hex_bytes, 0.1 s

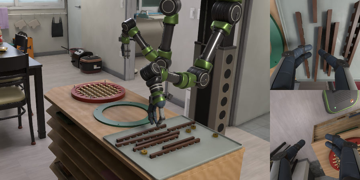R -57 508 2274, 0 100 0, 35 0 -94, 54, tips 0 -36 145, 12 35 147, -12 35 147. L 116 614 1366, 0 100 1, 48 1 -87, 16, tips 0 17 145, 12 -16 146, -12 -16 146. Base. Camera 1527, 1 32 95, 100 -3 0

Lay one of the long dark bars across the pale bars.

8008008008008008009338008008008008008008008008007FC7FD80F800800800DD8800800800800800800800800800800800800
